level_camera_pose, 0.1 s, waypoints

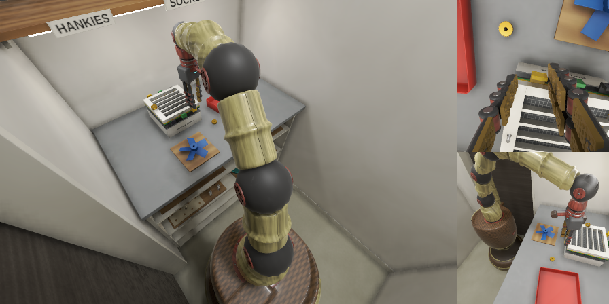R -152 558 713, 0 100 0, -57 0 -82, 40. Base. Camera 1513, 0 80 60, 100 0 0
R462640428500600500443500418040 B500500500

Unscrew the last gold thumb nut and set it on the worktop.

R446638427500600501406500466040 B499500500
